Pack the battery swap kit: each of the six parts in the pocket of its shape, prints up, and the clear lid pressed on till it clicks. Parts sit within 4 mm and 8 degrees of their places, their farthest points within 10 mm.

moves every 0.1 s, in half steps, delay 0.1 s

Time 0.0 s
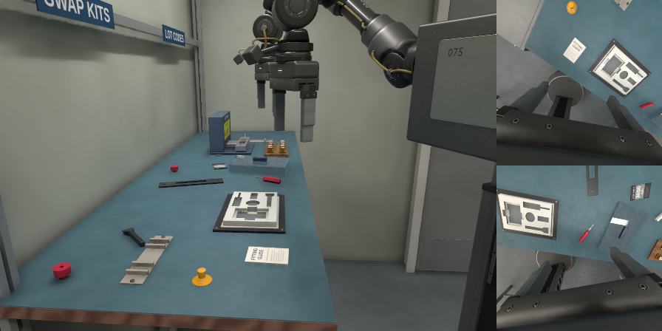C516 R512532501500600500470500595110e558440539 L518534408500600500470500595110e571442370

hold
Le495506495
Le488514487
Le483520482
Le480524481
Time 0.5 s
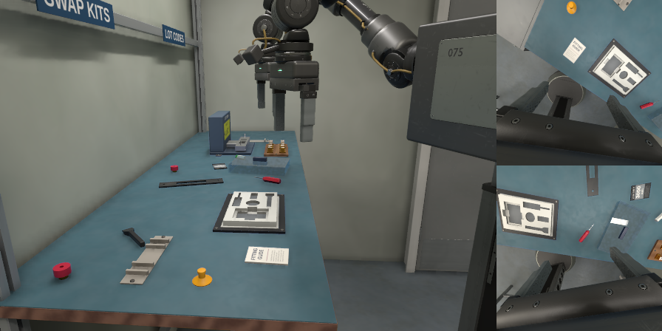C516 R512532501500600500470500595110e558440539 L518534408500600500470500595110e569444368

hold
Le490512492
hold
hold
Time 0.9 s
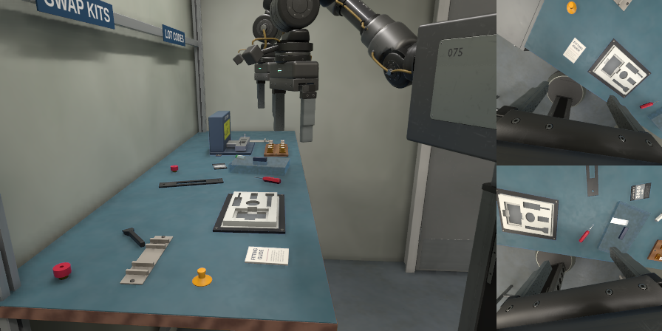C516 R512532501500600500470500595110e558440539 L518534408500600500470500595110e566447367

hold
B503500498
B515500491
B531500482
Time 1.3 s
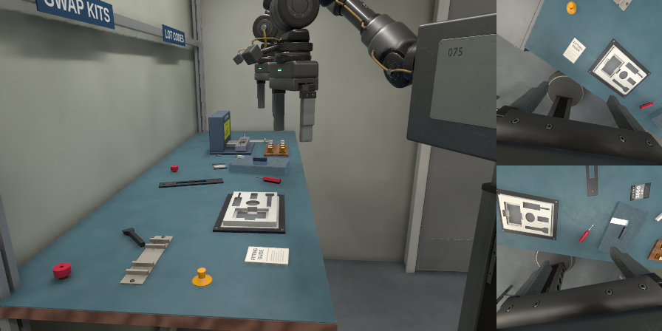C516 R512532501500600500471500596110e557440539 L517533408500600500471500596110e564447367

B545499474
R487506499 B552499469
L492504500 B551499470
B542499475
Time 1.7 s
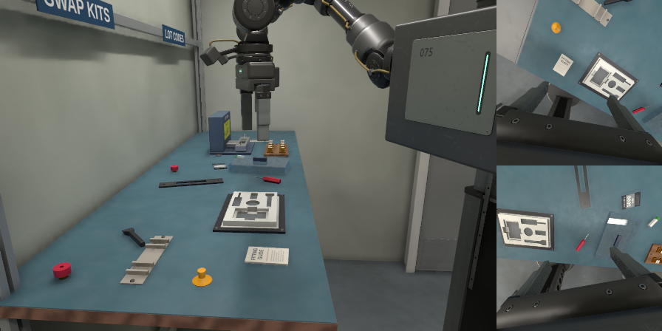C516 R497533506501600500478500598110e547440541 L494534413501600500478500598110e540447368

B528499482
R512494499 B512500492
hold
hold
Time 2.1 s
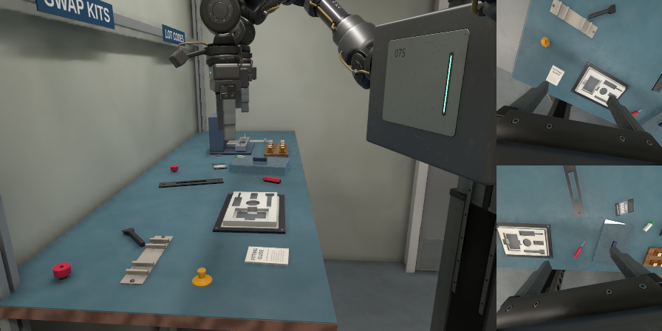C516 R493533509500600500482500598110e543440541 L488534416500600500482500598110e531447369

hold
hold
R496502501
hold
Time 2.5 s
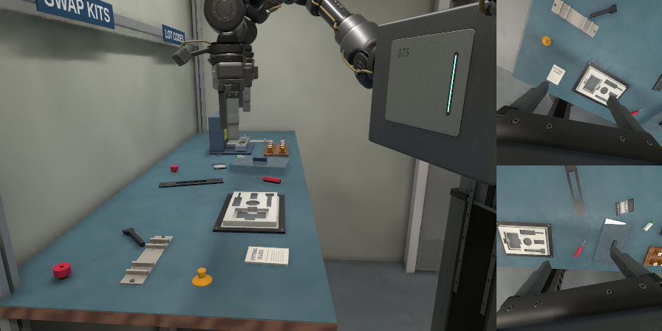C516 R493533509500600500481500598110e543440541 L488534416500600500481500598110e531447369

hold
hold
hold
hold
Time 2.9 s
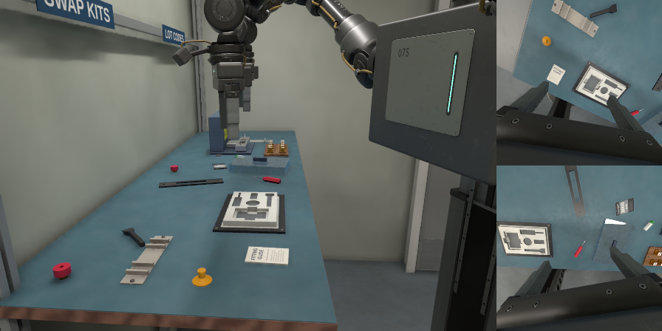C516 R494532508500600500481500598110e543440541 L488534416500600500481500598110e531447369

hold
R501500502
R502498506
R504496513499502502500
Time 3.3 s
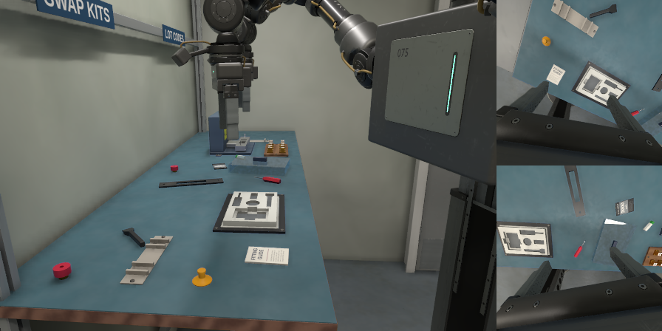C516 R494532509500600500481500598110e543440541 L488534416500600500481500598110e531447369

R504496522
R506498529497502505500e527506522
R508498537497504505500e532506524
R511498540495504505500e540512531
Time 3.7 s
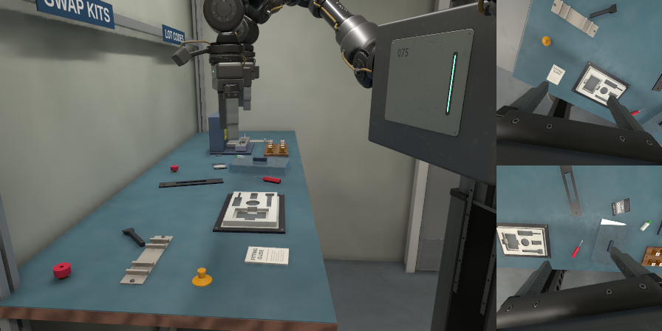C516 R495532515497600498483501599110e548442546 L488534416500600500482500598110e531447369

R512502544495504505500e541518534
R516506550493502506500e546524537
R518510551493502506500
R522514550491502505500
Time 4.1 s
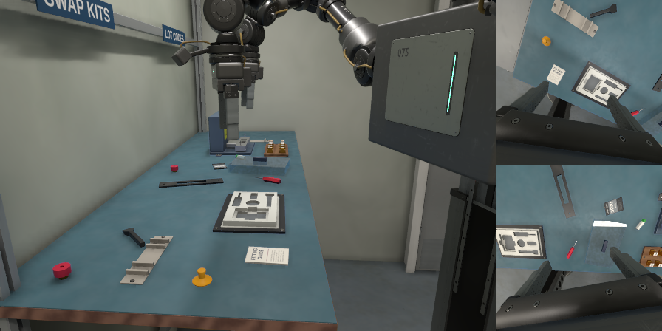C516 R497533524494600494485505599110e557446553 L488534416500600500481500598110e531447369

R523520547491502505500
R524528543489500505500e547548543
R525536537489496505500e547552541
R524544527487494504500e540562541
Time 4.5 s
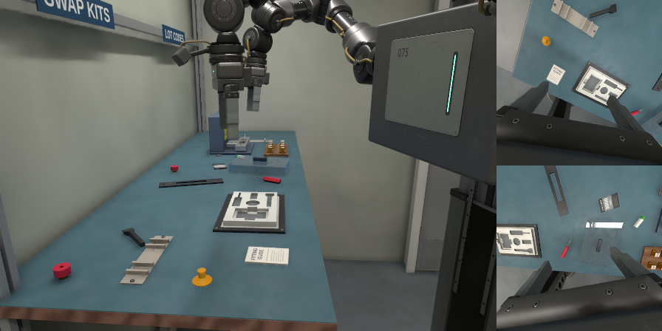C516 R502537532490599487485511598110e565453560 L488534416500600500482500598110e531447369

R523550516487490504500e534572540
R521556507485488504500e527580538
R516560498485484504500e517582533
R510564485485480504500e506588529
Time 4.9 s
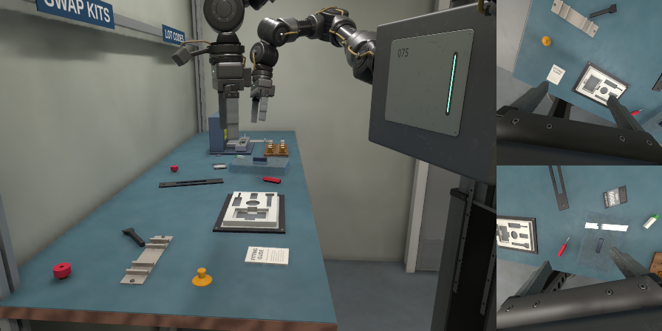C516 R506547535489596476478521595110e572467568 L488534416500600500482500598110e531447369

R505562472485476504500e492590523
R499562459485472504500e483590519
R496560449487468506500e472582510
R490556442489464507500e459576503
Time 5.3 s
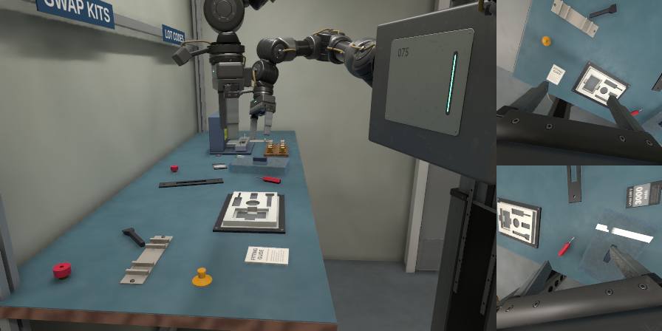C516 R506561527492592463458531586110e570488574 L488534416500600500481500598110e531447369

R487550437491462507500e451570501
R484542434492458508500e440562494
R483536432494456510500
R479528433499454511500
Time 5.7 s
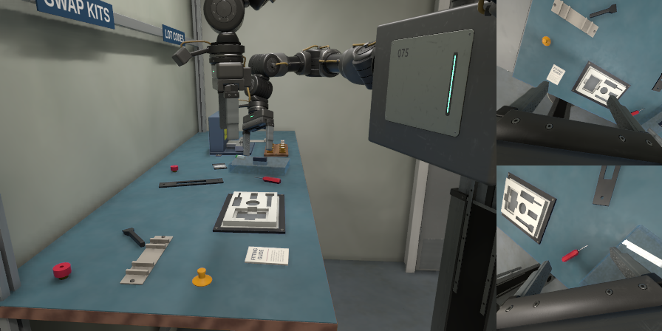C516 R503570515498590456435532569110e559501573 L488534416500600500481500598110e531447369

R480524435501454510500e425530477 Le500500500
R478516442503452512500e425514475
R477508448508450512500e424496471
R477504453510450514500e424488467
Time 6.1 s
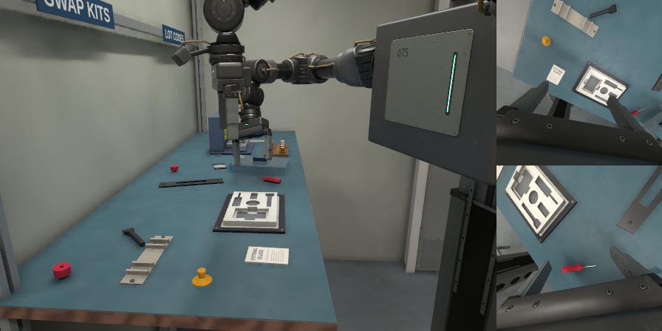C516 R499574503505591459414525544110e545505568 L488534416500600500481500598110e531447369

R476498465512456513500e435482468
R476494473514458513500e439472467
R477490484516460512500e443468468
R475486490518462512500e447462467
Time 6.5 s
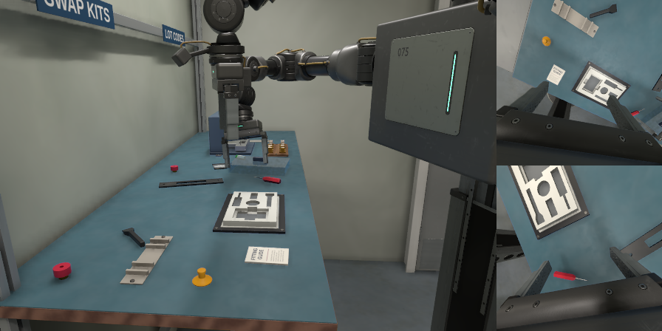C516 R495573498508595469403514519110e532500561 L488534416500600500482500598110e531447369

R476484496518466512500e455458465
R478482502520468511500e463450471
R479478508520470511500e469452471
R478476512519474509500e474454474
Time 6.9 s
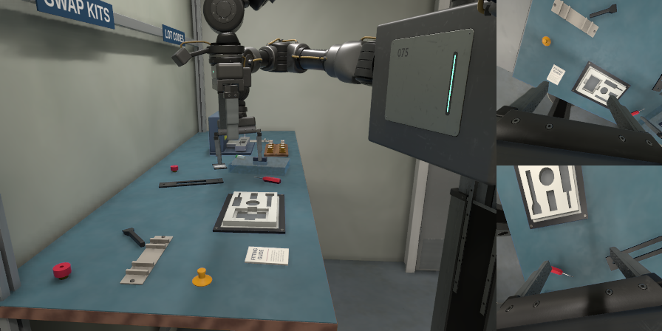C516 R490570498506598481400506500110e526493557 L488534416500600500481500598110e531447369

R481478514517478508500e479460475
R481480515515482508500e486462479
R483480515514484506500e489464482
R487482514512486505500e491470484
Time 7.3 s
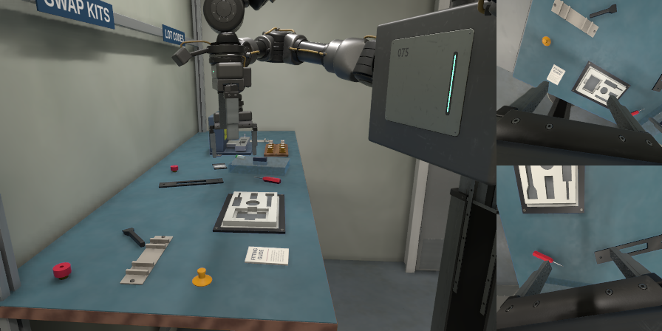C516 R486566501502600494401501484110e522483551 L488534416500600500481500598110e531447369

R491484511509490504500e494474487
R494488508507492504500
R495492505
R499496502504498501500
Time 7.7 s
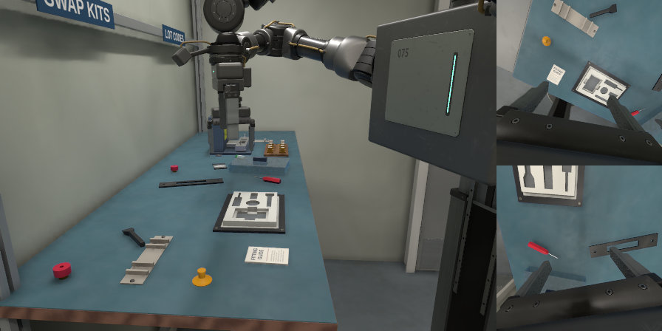C516 R485563503500600499402500478110e521480549 L488534416500600500482500598110e531447369

R500500500502500499500
hold
R500500500
hold
R500500500500500500464
